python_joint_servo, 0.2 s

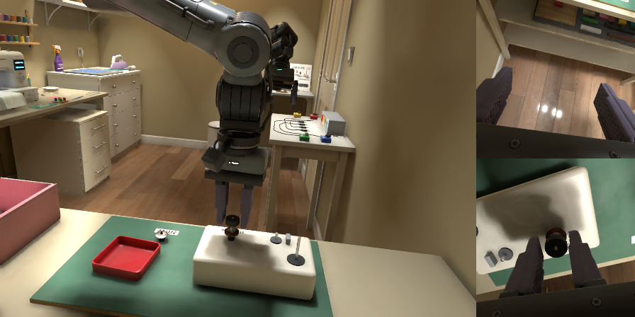R joints 30 69 -50 82 -69 -16 9, 395 -519 911, 1 0 -100, -99 10 -1, 31. L joints 42 32 -53 98 -66 -9 -135, 455 4 1034, 1 -69 -72, -100 -5 3, 94. Torso joints 651. Base. Camera 441 -1014 1190, -9 94 -33, 99 12 7
right.servo_j([0.522, 1.199, -0.869, 1.436, -1.210, -0.276, 0.160])
right.gripper.move(0.031)
left.servo_j([0.732, 0.558, -0.919, 1.711, -1.160, -0.152, -2.351])
left.gripper.move(0.094)
torso.move(0.651)
base.move(0.000, 0.000, 0.000)

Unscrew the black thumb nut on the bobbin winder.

right.servo_j([0.487, 1.180, -0.804, 1.420, -1.241, -0.293, 0.613])
